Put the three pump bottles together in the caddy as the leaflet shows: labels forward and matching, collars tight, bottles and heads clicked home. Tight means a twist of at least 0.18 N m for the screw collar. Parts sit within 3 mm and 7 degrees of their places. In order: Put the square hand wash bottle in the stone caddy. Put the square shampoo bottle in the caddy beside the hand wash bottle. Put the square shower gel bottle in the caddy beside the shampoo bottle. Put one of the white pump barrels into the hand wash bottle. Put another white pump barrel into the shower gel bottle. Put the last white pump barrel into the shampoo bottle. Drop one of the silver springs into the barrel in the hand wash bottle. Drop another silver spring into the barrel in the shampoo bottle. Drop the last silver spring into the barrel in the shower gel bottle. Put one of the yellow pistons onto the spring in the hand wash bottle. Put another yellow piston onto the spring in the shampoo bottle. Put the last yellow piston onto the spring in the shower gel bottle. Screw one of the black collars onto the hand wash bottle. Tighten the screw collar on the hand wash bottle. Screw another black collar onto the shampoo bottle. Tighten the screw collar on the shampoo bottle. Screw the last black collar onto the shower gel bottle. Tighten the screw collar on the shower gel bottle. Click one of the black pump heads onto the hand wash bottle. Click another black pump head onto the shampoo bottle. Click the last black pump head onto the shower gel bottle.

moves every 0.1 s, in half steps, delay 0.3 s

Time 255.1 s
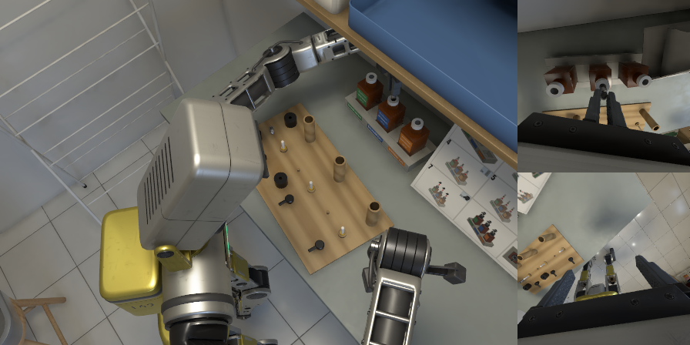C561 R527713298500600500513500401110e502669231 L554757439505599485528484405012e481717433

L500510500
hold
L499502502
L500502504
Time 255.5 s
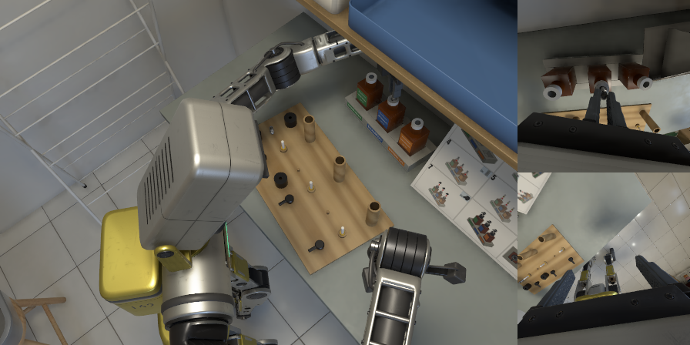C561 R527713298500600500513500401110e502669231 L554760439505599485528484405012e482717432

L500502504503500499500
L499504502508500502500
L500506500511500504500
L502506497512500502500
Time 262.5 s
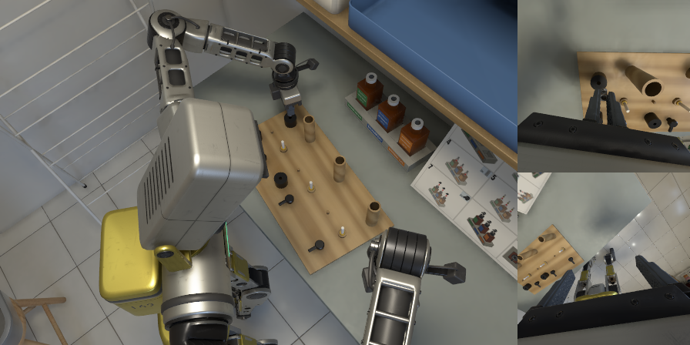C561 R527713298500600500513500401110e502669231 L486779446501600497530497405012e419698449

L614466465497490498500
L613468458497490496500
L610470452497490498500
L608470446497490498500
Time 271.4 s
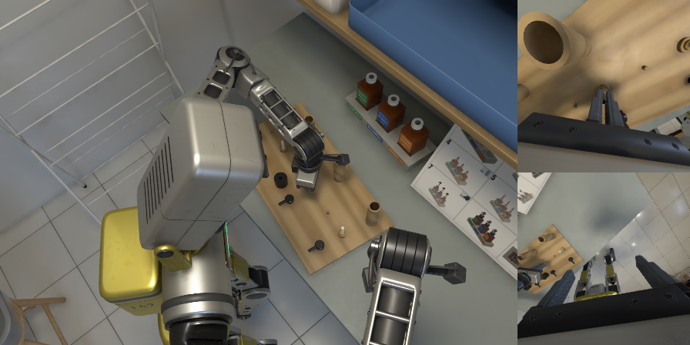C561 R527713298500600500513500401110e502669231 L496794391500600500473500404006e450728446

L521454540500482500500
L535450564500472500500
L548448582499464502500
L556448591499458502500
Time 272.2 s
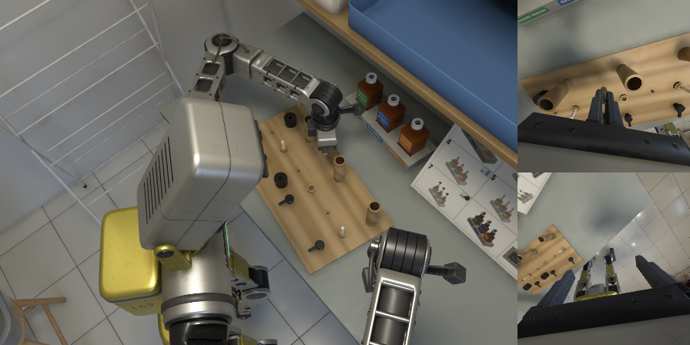C561 R527713298500600500513500401110e502669231 L509775413499600499506499400006e446719449

L570454597500456500500
L571456595501456498500
L568460591503456499500
L560472582503460499500
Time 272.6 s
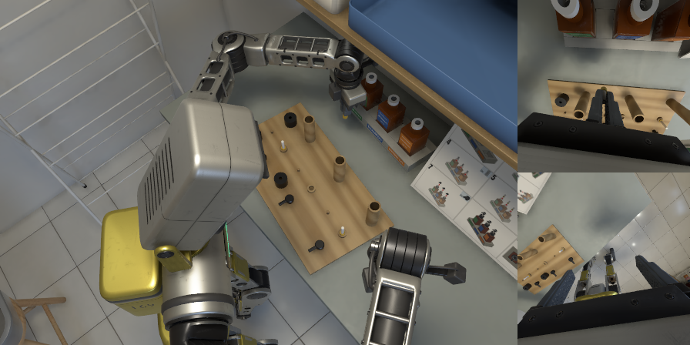C561 R527713298500600500513500401110e502669231 L524764434499600499540499408006e452717448

L550486567503468499500
L534494549503478499500
L524498532503486499500
L512502516
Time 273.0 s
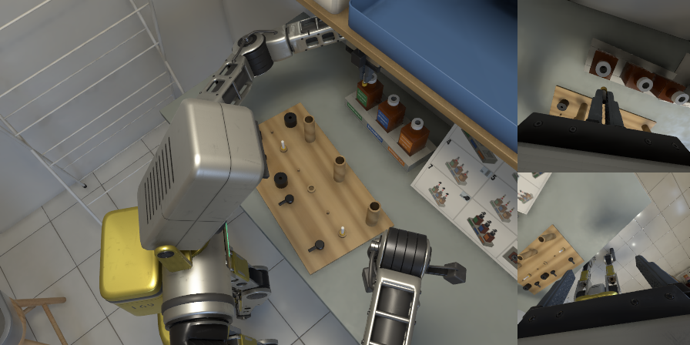C561 R527713298500600500513500401110e502669231 L538757453500600498566499425006e466716443

L504502505
hold
hold
hold
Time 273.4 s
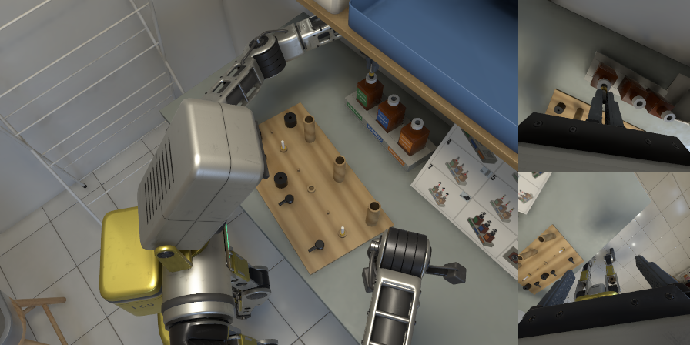C561 R527713298500600500513500401110e502669231 L542756459500600499573500431006e473714439

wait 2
L500504500502498501500
L500508500
L503510499501500498500
L503510499
L500510500
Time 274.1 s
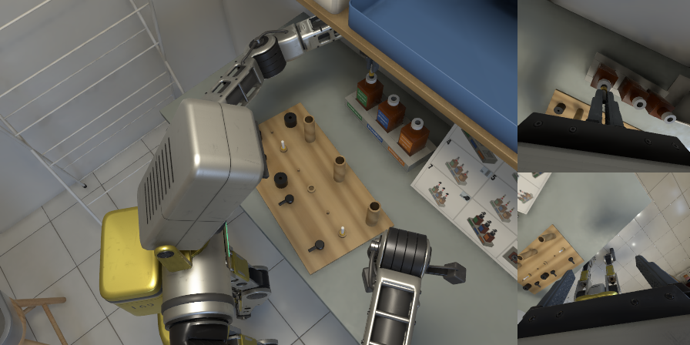C561 R527713298500600500513500401110e502669231 L542757459500600500573500432006e474714439

L500510500
L500510500
L500510500
L500510500
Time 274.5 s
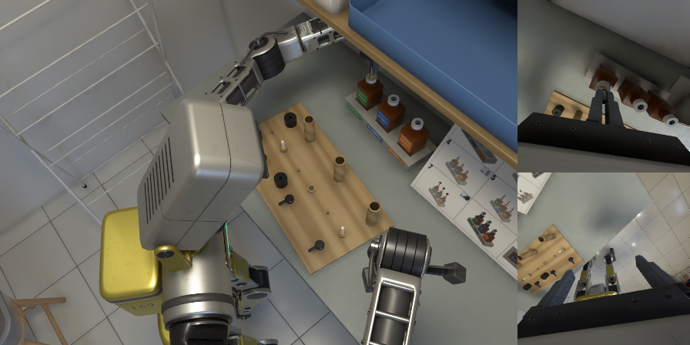C561 R527713298500600500513500401110e502669231 L542759459501600501573500432006e473715439

L500510500
L500508500
hold
hold
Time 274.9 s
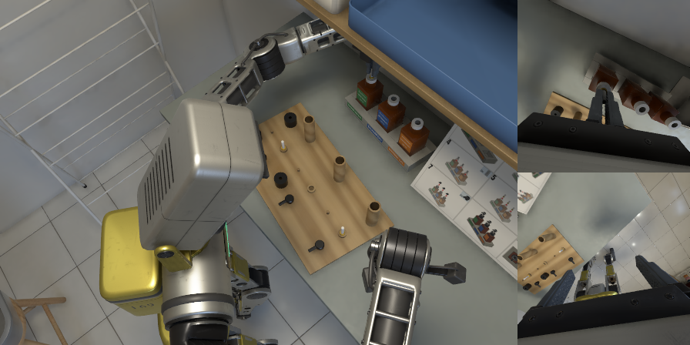C561 R527713298500600500513500401110e502669231 L542761459501600500573500432006e473716439

L500500500500500500514
hold
hold
L500496500
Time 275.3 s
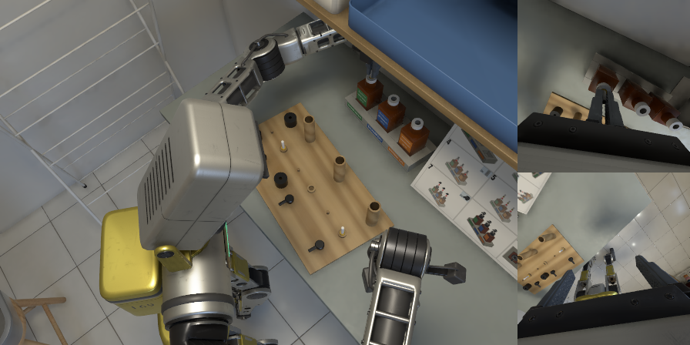C561 R527713298500600500513500401110e502669231 L542762459501600500573500432009e473716439

L500490500
hold
L500496500
hold
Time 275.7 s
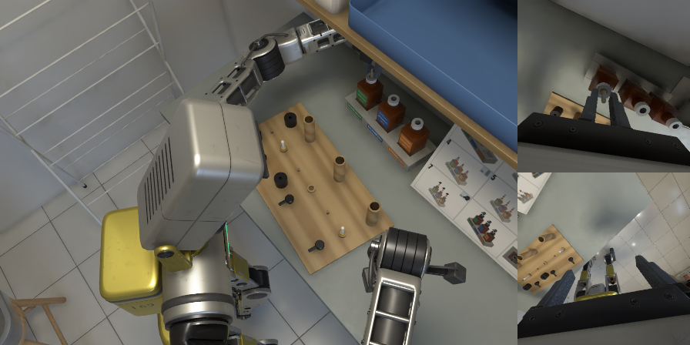C561 R527713298500600500513500401110e502669231 L542761459501600500573500432020e473716439

hold
L500486500
L498474499
L487480490500506500500
L470494481500512500500
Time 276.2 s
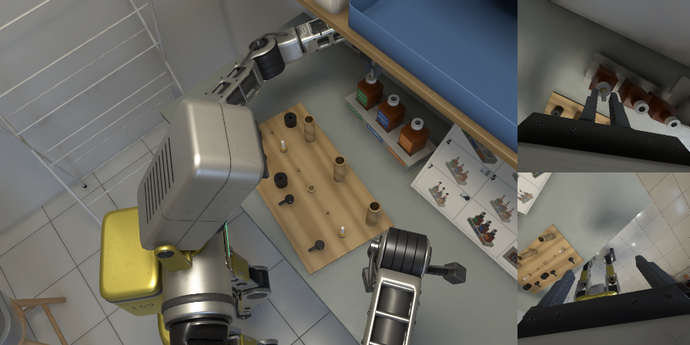C561 R527713298500600500513500401110e502669231 L542760459501600500573500432020e473716439

L450506467499518502500
L431512456499526502504e420502535
L409518449500532500500
L393522446500536500503
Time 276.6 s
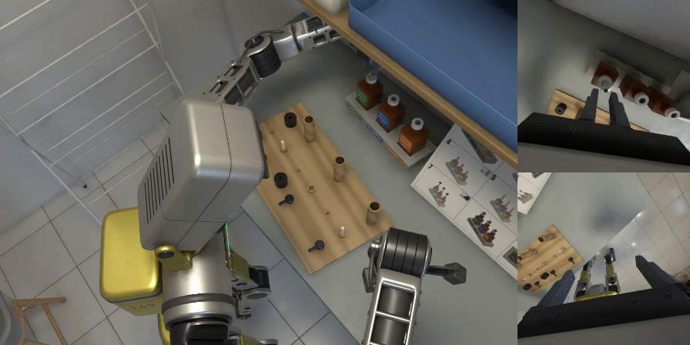C561 R527713298500600500513500401110e502669231 L539757457501600501570500428020e469715442

L385526447499538502500
L386528450498538503500
L387532448496538503500
L389536449497540501500
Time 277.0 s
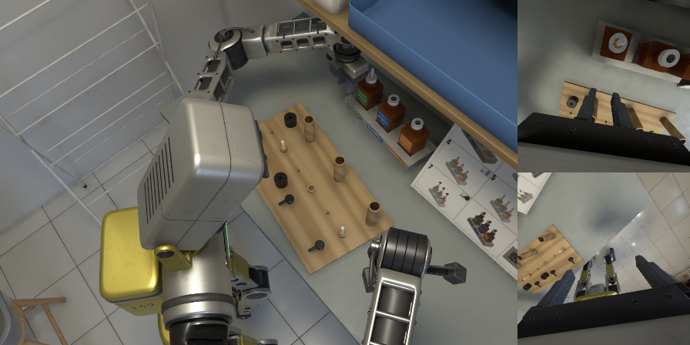C561 R527713298500600500513500401110e502669231 L520761446501600501552501414027e448715449

L395548450499540502500
L406560451499536502503
L427564459497530501500
L449562469498524499500
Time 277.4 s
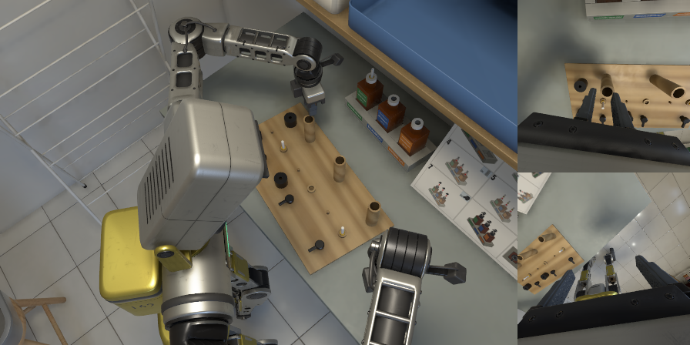C561 R527713298500600500513500401110e502669231 L496768435500600501525501403027e425704451

L470550483500514500500
L486536492499506502500
L495520497
hold
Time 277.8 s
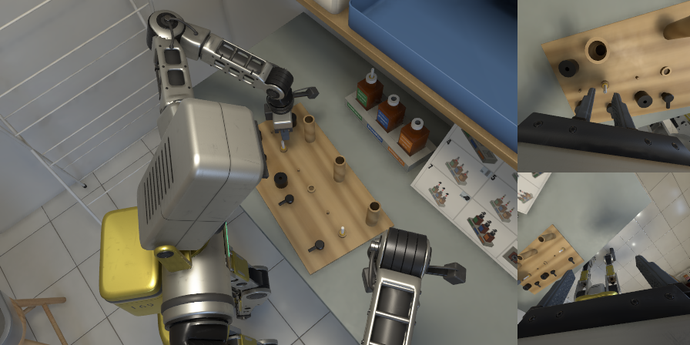C561 R527713298500600500513500401110e502669231 L479781426500600500502500400030e417697449

hold
hold
hold
hold
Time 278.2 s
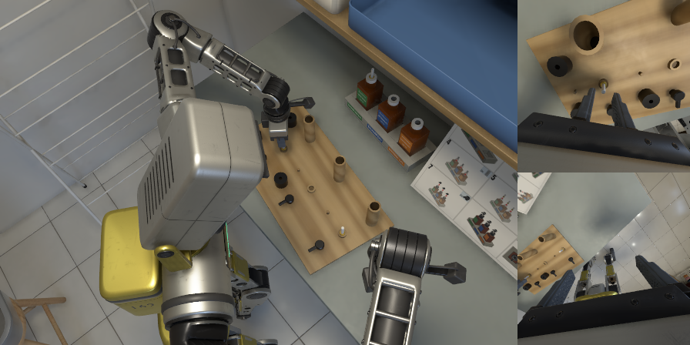C561 R527713298500600500513500401110e502669231 L477786425500600500499500400030e418698449

hold
L502516501
L502532501501502498500
L502538501
L500532500500500500500
L500518500
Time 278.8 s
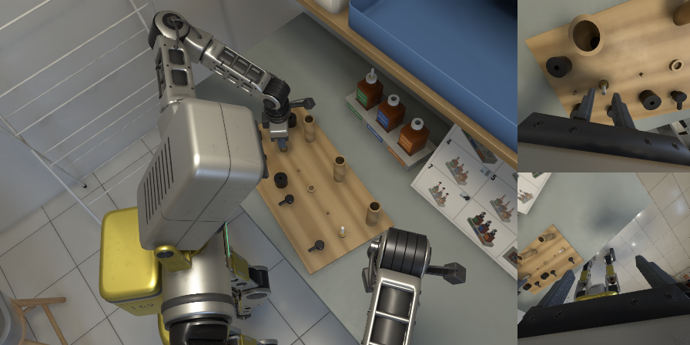C561 R527713298500600500513500401110e502669231 L477788425500600500499500400030e418698449

hold
hold
L500500500500500500469
L500500500
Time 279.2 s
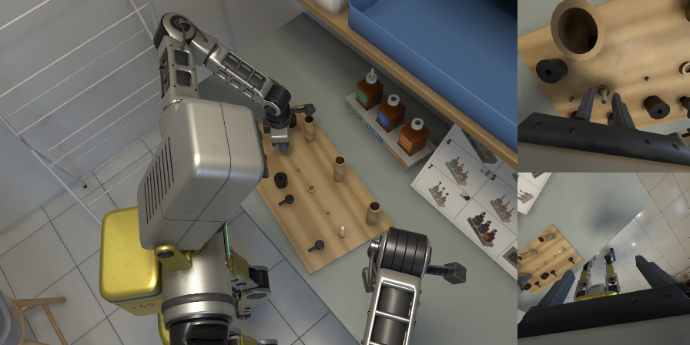C561 R527713298500600500513500401110e502669231 L477794425500600500498500400030e421701450

hold
hold
hold
hold
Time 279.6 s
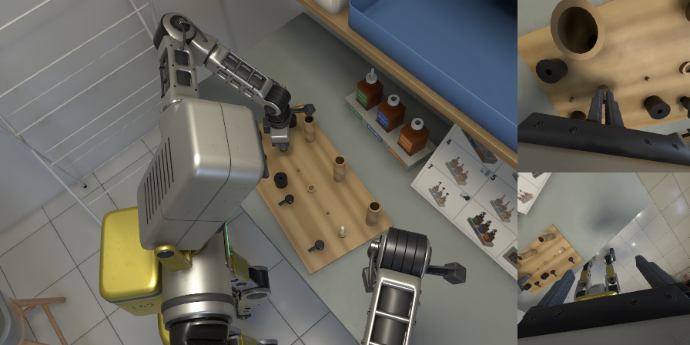C561 R527713298500600500513500401110e502669231 L477794425500600500498500400006e421701450

L501486498
L506472497500498500500
L523464488500494500500
L544462479500490500500
L568454477500484500500
L587444480500478500500
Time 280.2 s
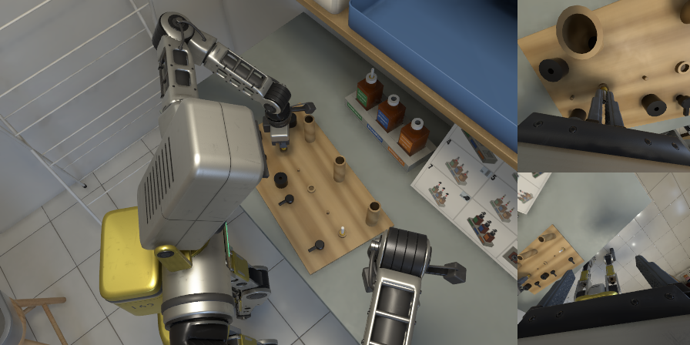C561 R527713298500600500513500401110e502669231 L478791425500600500499500400006e420700450

L601442492500476500500
L611444507500476500500e589544497
L614446523500478500500
L612448533501478498500
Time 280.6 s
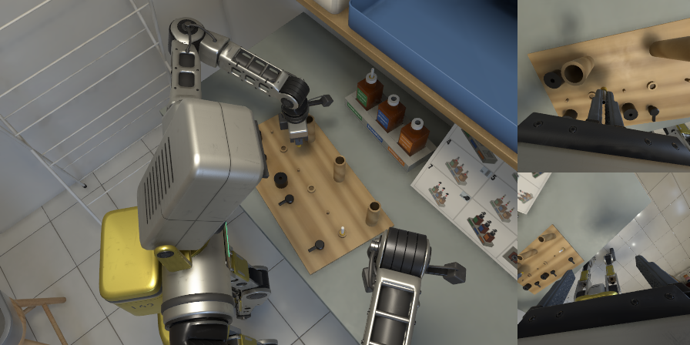C561 R527713298500600500513500401110e502669231 L492780421500600500511500401006e429708451

L608452536500478500500
L609452539501478498500
L610456541501478498500
L609464543501478498500
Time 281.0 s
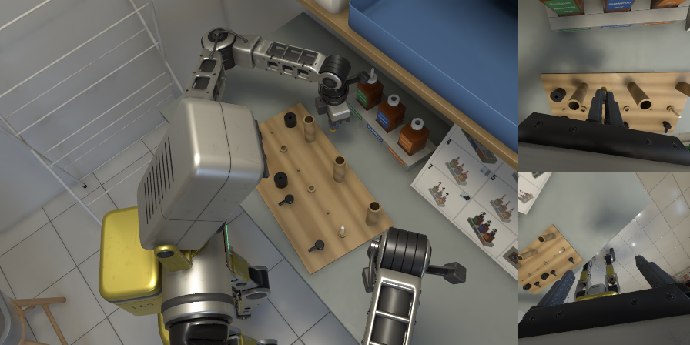C561 R527713298500600500513500401110e502669231 L516768425500600500528500404006e448716449

L597476539503480499500
L581486532503484499500
L558494523503488499500
L539500517504492497500
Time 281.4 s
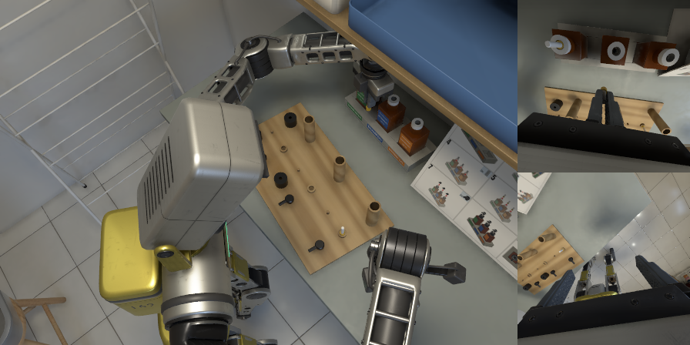C561 R527713298500600500513500401110e502669231 L540758433500600499544499410006e470717441

L519502511
hold
L501502503500500500500
hold
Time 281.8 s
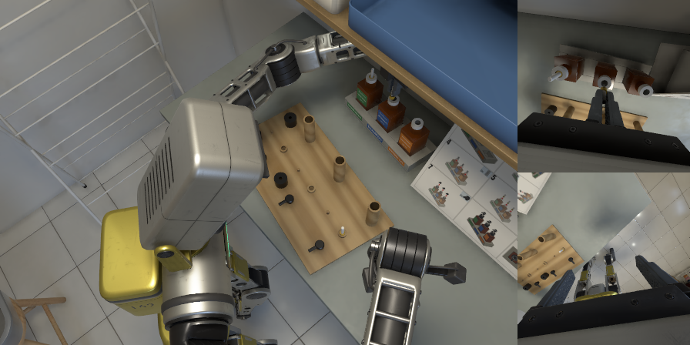C561 R527713298500600500513500401110e502669231 L554756438499600500552500415006e483714432

hold
hold
hold
L500502500
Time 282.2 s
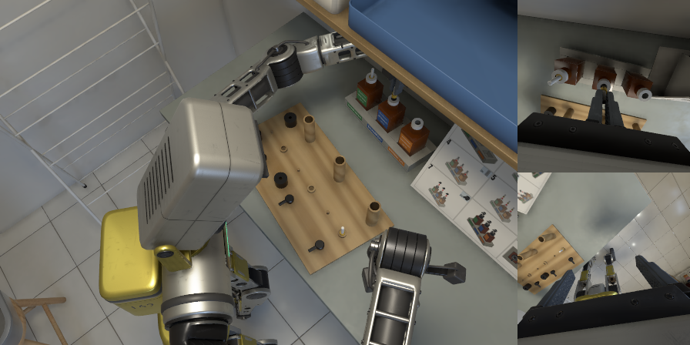C561 R527713298500600500513500401110e502669231 L554756439500600501553501415006e484714431

L499508502
L501510503
L502510501
L501510498
L500512500
L499510502
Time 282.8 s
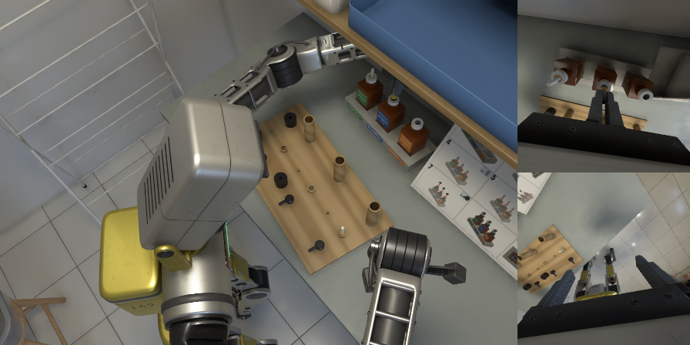C561 R527713298500600500513500401110e502669231 L554757439500600501553501415006e484714431

L500510500
L500510500
L500510500
L500508500
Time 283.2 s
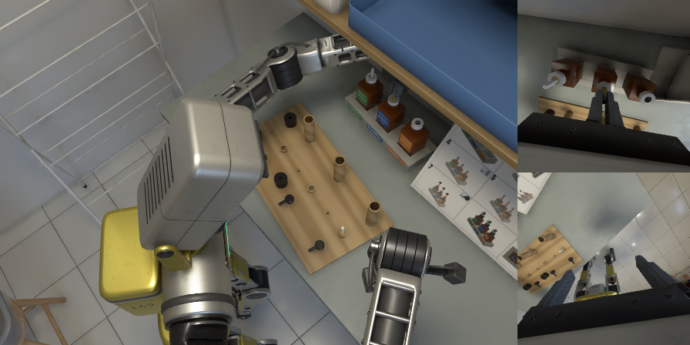C561 R527713298500600500513500401110e502669231 L555760439500600501553501415006e484716431

hold
hold
L500500500501500498514
hold
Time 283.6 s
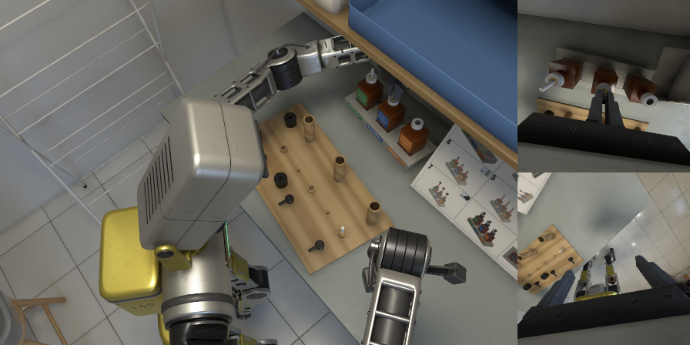C561 R527713298500600500513500401110e502669231 L555762439500600501553501415006e483716431

L499500502
hold
hold
L500494500
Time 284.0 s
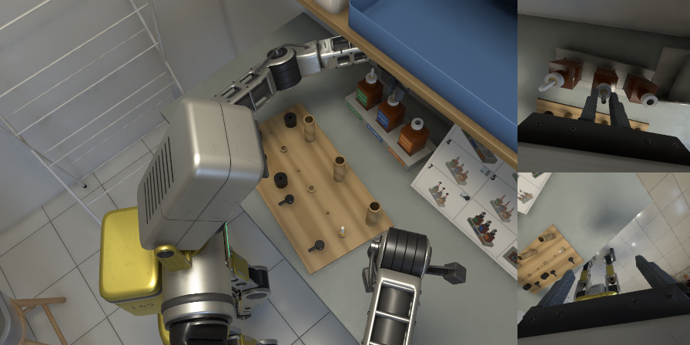C561 R527713298500600500513500401110e502669231 L555762439501600501553501415020e483717432

L500490500
L500490500
hold
L500500500
hold
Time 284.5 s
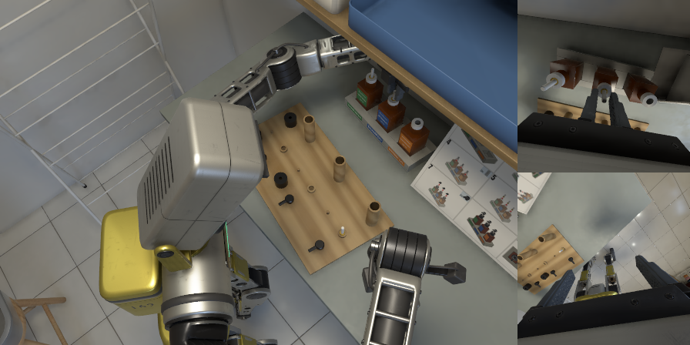C561 R527713298500600500513500401110e502669231 L554761439501600501553501415020e483716432

L500500500
L500488500
L498474499e501484503
L490478490499506502500e493488508
L480494479500512500500e478498519
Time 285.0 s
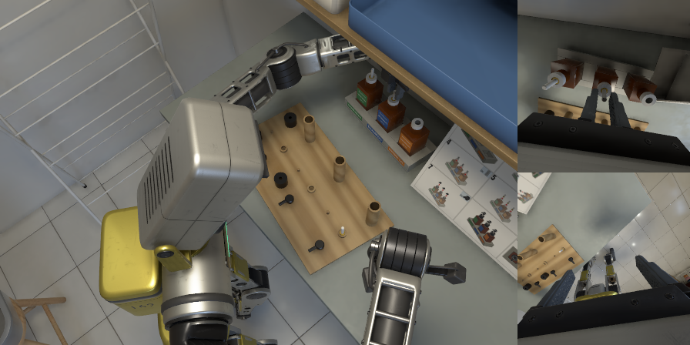C561 R527713298500600500513500401110e502669231 L554760439501600501553501415020e483716432

L465510460500520500500e464512528
L453518441500530500503e458520529
L447524419500540500500
L447532403497548501500
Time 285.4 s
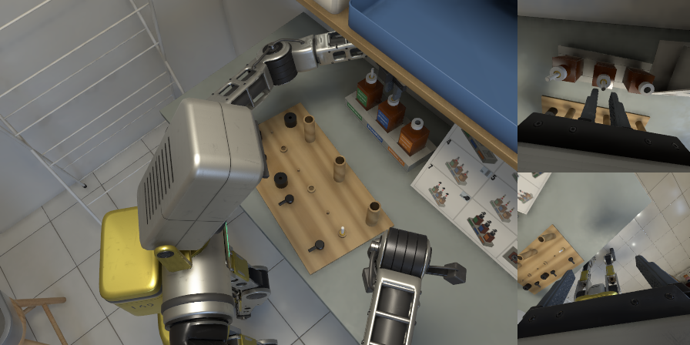C561 R527713298500600500513500401110e502669231 L551757436501600501547501412020e481714434

L450540394497552501500
L453542388499552502505
L455542385499552502500
L456544383499552502500
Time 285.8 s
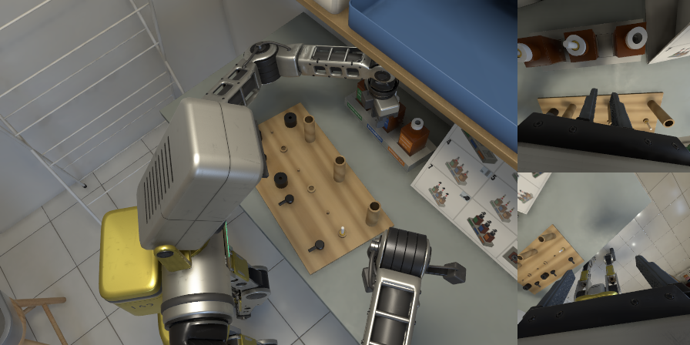C561 R527713298500600500513500401110e502669231 L540763417501600501517500401023e472719439

L454544387499552502500
L454542387498552499500e525522475
L453542388498552499500
L454540394499550502500
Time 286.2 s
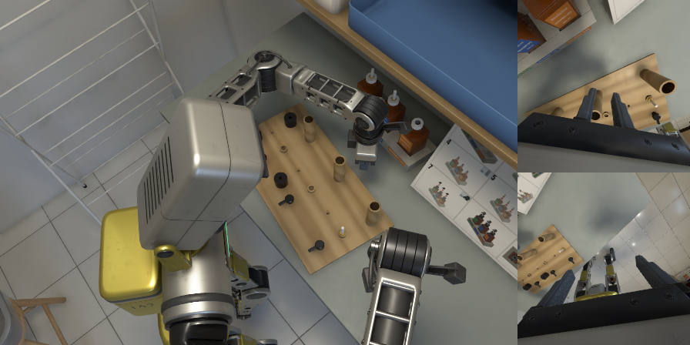C561 R527713298500600500513500401110e502669231 L530773392500600501478501403028e473725437

L461536407499544502500
L468528422500538500500
L477520443500528500500
L485514462499518502500
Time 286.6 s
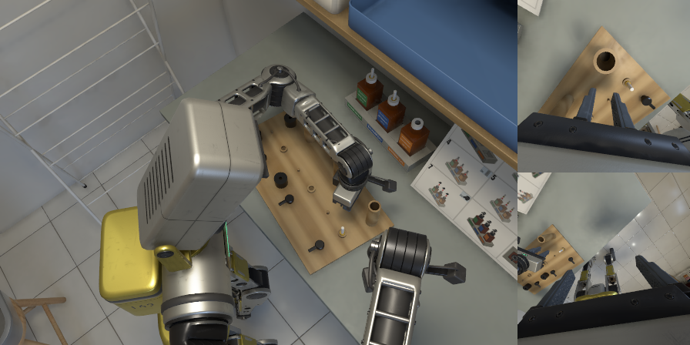C561 R527713298500600500513500401110e502669231 L520782369500600500443500418028e479731430

L493508480
L498504495500502500500
hold
hold
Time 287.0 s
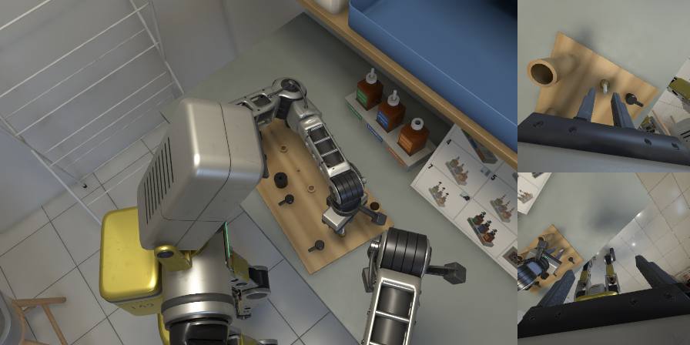C561 R527713298500600500513500401110e502669231 L515786358500600500428500430028e484735423

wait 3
L499516502
L497532501
L497536501
L500530500
